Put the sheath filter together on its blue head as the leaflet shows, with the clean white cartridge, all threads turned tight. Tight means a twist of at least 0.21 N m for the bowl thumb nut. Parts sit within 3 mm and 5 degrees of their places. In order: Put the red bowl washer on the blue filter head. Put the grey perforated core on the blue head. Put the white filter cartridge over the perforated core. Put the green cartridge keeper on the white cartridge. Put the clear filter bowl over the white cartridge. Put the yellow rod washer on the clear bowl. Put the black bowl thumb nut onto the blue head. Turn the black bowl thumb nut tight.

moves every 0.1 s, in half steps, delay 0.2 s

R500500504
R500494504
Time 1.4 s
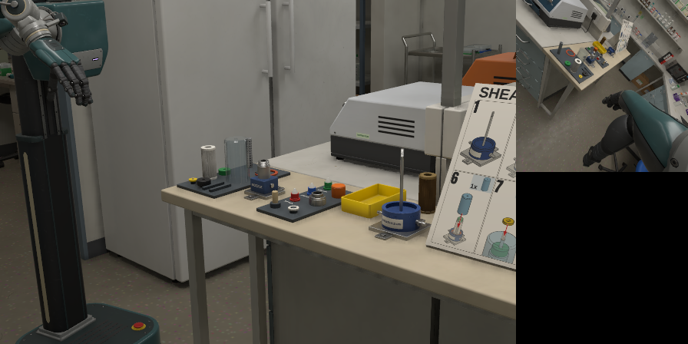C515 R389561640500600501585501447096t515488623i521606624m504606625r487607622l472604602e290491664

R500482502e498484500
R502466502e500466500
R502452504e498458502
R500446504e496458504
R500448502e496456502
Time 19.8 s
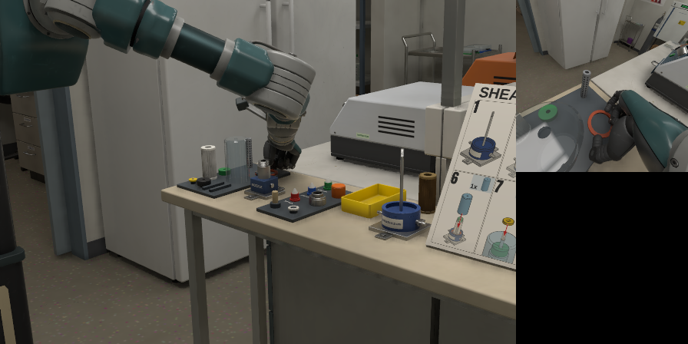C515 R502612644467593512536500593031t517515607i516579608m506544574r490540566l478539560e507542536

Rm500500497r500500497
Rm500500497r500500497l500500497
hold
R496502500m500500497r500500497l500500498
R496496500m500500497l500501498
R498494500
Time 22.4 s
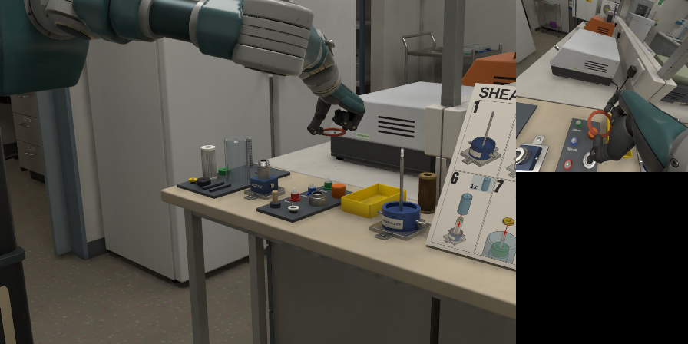C515 R537577591483593532589501545030t516516608i516578609m506545564r490542557l478541552e502517484

R555480411498536500500
R555478411500536498500
R555480411500536498500
R551482413500534500500
R547488423498532500500
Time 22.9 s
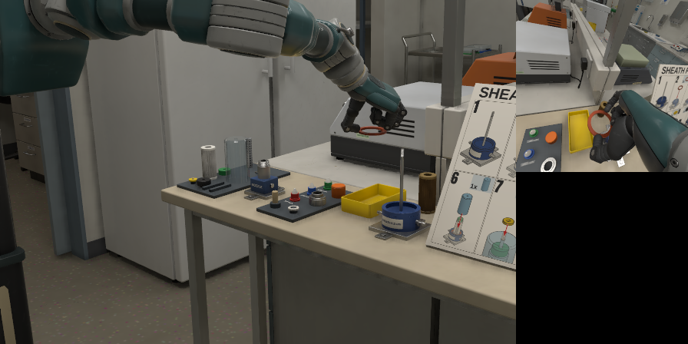C515 R553571567495593536599501512030t516516608i516578609m506545564r490542557l478541552e494510473

R529508452498520500500
R511526481500508500500
R500522498
hold
hold
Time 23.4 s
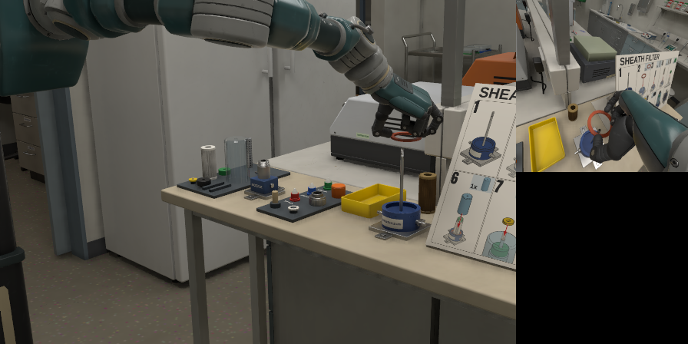C515 R564572550503593536600501490030t516516608i516578609m506545564r490542557l478541552e491507469

hold
hold
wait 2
R490516495500502498500
R485534491
R486552493500500498500
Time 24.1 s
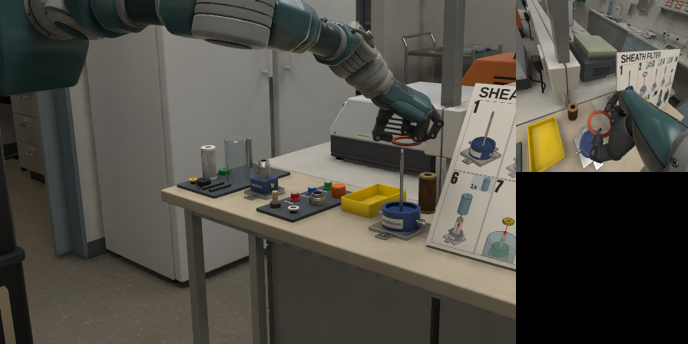C515 R564573550503593536600501490030t516516608i516578609m506545564r490542557l478541552e491507469

R492562498
R496570502
R498570502
R496560500
R496546500
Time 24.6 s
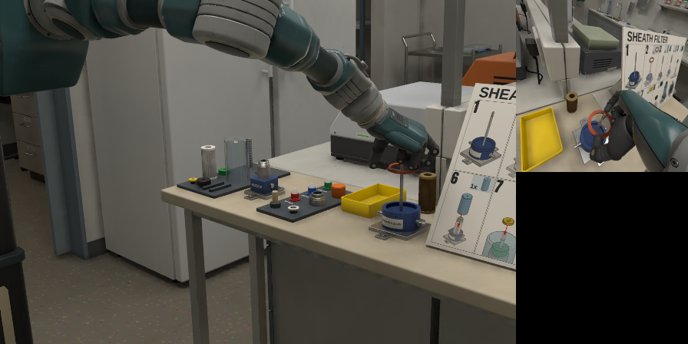C515 R562587549504593536599499489030t516516608i516578609m506545564r490542557l478541552e492510471

R496524500
hold
hold
hold
hold
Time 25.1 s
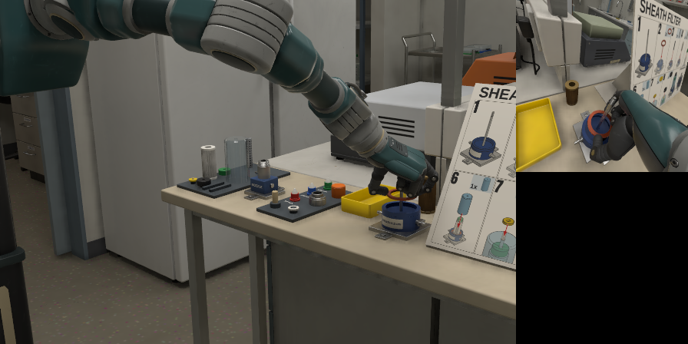C515 R562598549505593536599499489030t516516608i516578609m506545564r490542557l478541552e494514473

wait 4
R498498500
hold
hold
hold
R498510502496502498500e508502508
R498524502492502498500t501504499
R498526504492500498500
R496522502496500498500
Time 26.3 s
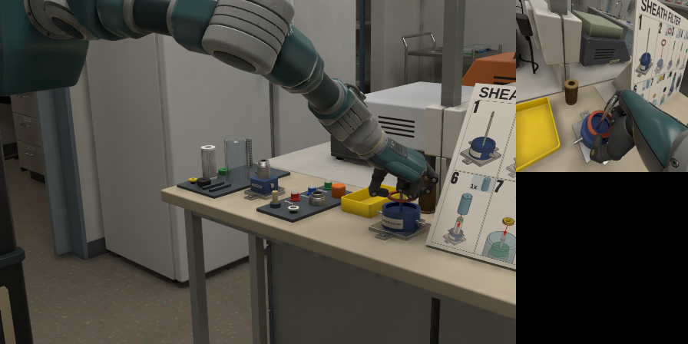C515 R562599549506594534599498488030t516516608i516578609m506545564r490542557l478541552e495514474

R496510498
R496502498
hold
hold
Rt501503500i500497499
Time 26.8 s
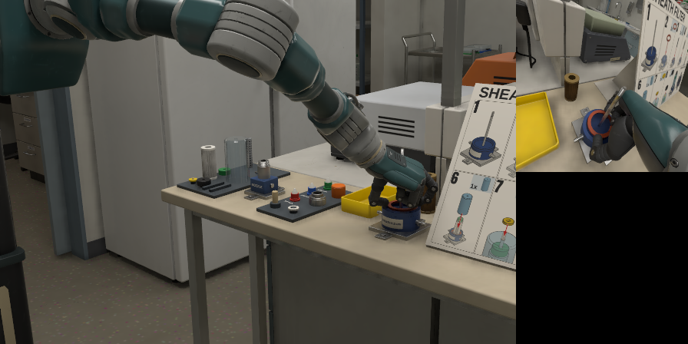C515 R563603549507595531599497488030t517516608i516578609m506545564r490542557l478541552e496516476

Rt500501500i500499500
Rt500499501i500501501
R496496500t499498502i499502503
Rt499497504i499503504
Rt499495506i500504506m500499504r500499504l500500502
Rt498495506m500499505l500500503
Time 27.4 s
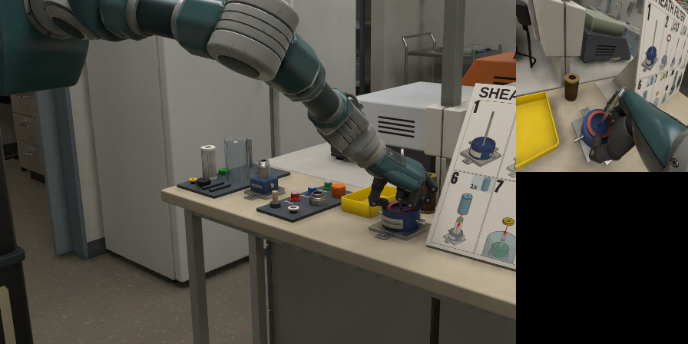C515 R562603549507595531599497488032t517515609i515579610m506545564r490542557l478541552e496516476

Rt497495505i500502503m500499505r500499504l500500502
Rt497494504l500500501
R496504502t497493502m500500501l500499501
R496504502t497492502
R494500502t498491501
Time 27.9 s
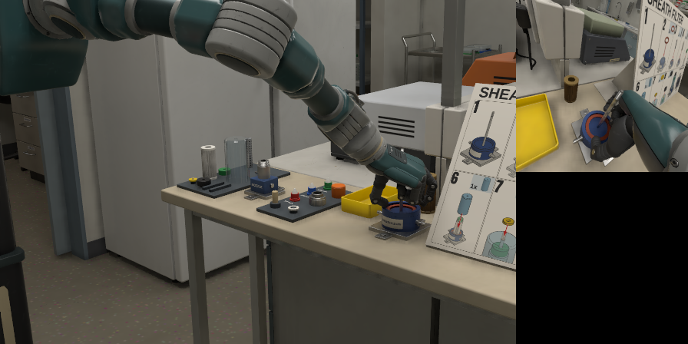C515 R563601549507595532599497488034t516514615i515584617m506543570r490541562l478541555e496515475

R492494502l501499501
R492482502t499491500
R496466502t500494499
R498444502t501501499m500500502r500500502l501500501
R498428500t501504500m500500503l500500502
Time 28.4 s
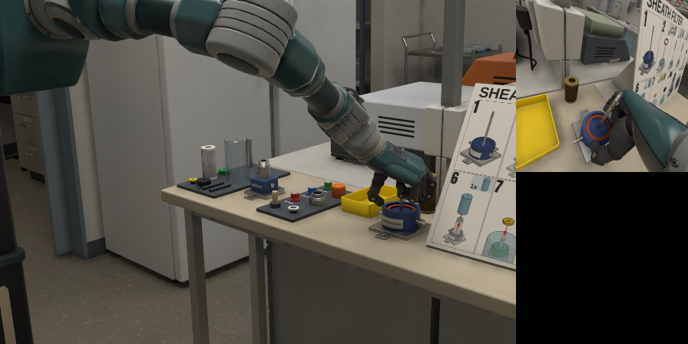C515 R562600549506595531599497488042t514507616i515584617m506543570r490541562l478540556e496514475

R498420500t501504500m500500503r500500502
R498418500m500500502r500500502
R498420500l501500501
R498426500498500500500
R496442502r500499501
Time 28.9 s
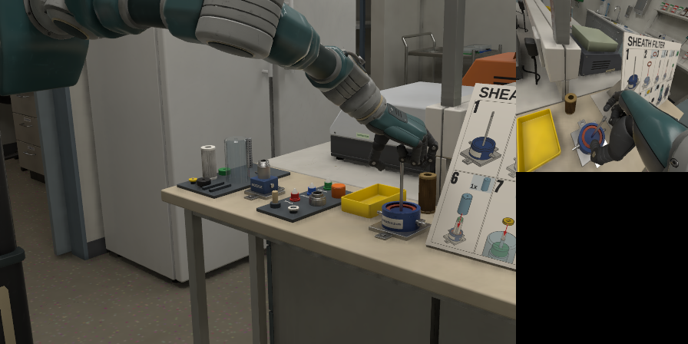C515 R563582549507595532599497488040t515509616i515584617m506543573r490541565l478540558e492508470

R496458502m500500501
R498480500
R498492500
hold
hold
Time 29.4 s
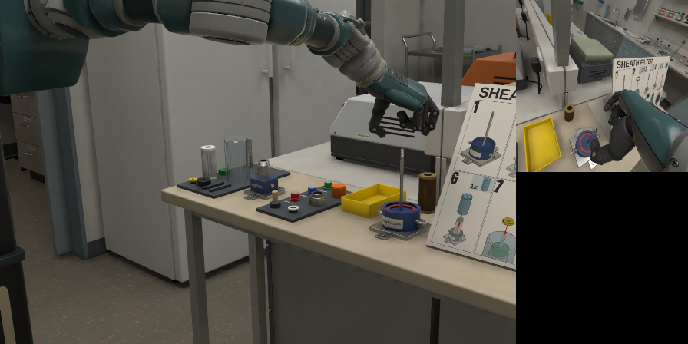C515 R562569549506595531599497489039t515509616i515584617m506543574r490540566l479540559e490506468

Ri500501501
Rt501496504i502506505m499501511
Rt502489508i504514508m499510532
Rt500483507i505515506m499539546
Rt498484503i506511503m501560537
Rt502490500i505504501m501544518
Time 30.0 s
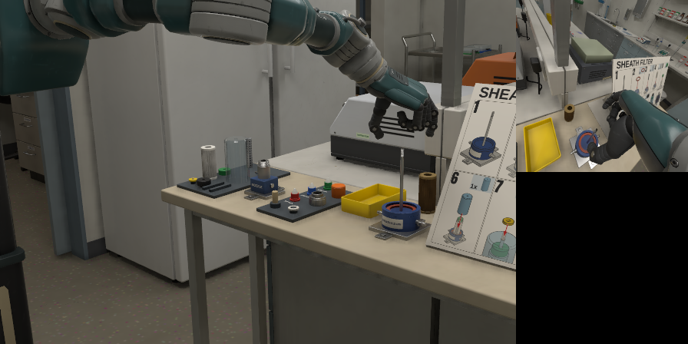C515 R562569549506595531599497489055t517501622i517596624m505547598r490540566l479540559e490506468

Rt500496500i504504500m501525502
Rm501511499
Rt498499500
Rm500504500
R491500510t499505501i500495500m500491500
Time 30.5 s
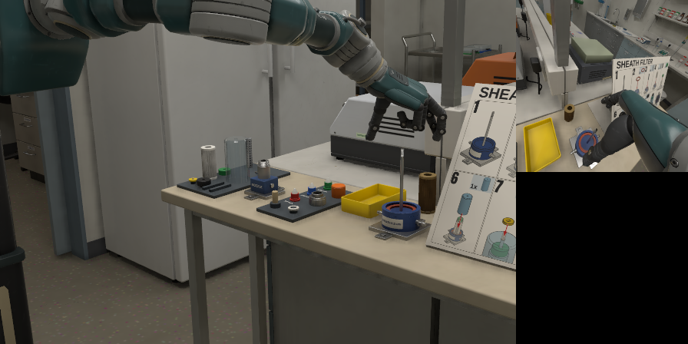C515 R562569549506595531599497489096t516488623i524604625m506604625r490540566l479540559e490506468

R483500523t500511501i500489500m500487500
R469502544496500500500t500514501i500490500m500488500
R456506567494500500500t500512500m500488500
R445508583494500502500i500493499m500488500
R441510589494500502500i500489499m500488500e541532553
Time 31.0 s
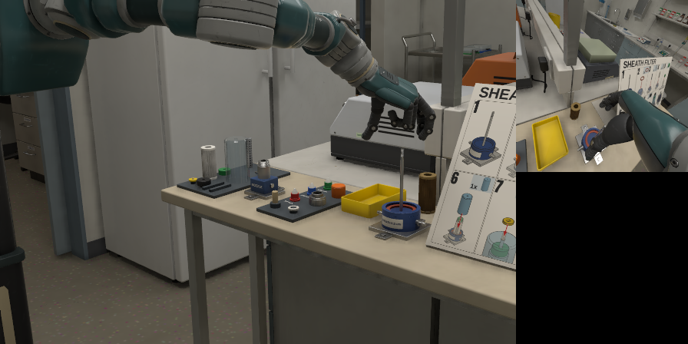C515 R558569556506595529599497489079t515499624i524592626m506593625r490540566l479540559e492507470

R440510591494502502500t500501498i500489500m500488500e544532565
R440510591494502502500t500507500i500488500m500488500
R438510590492500502500t500513500i500488500m500488500
R439510588492500502500t500513500i500488500m500495500
R441510589494500502500t500511500i500495500m500496500
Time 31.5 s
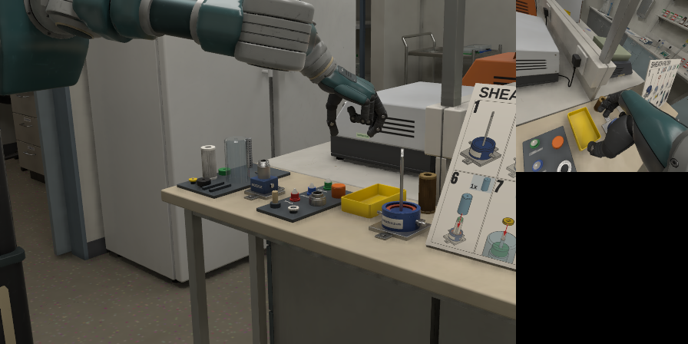C515 R543572579505597523599498488052t515508624i524577625m506574625r490540566l479540559e503516486

R440512591494500502500t500510500i500496500m500498500e528528598
R440512591492500502500t500501500i500499500m500497500
R438510590492500502500t500504499i500495499m500496499r500500497l500500498
R439512588494500502500t500503500i500499500m500499500r500501500l500499501
R439512588494500502500t500503500l500500501
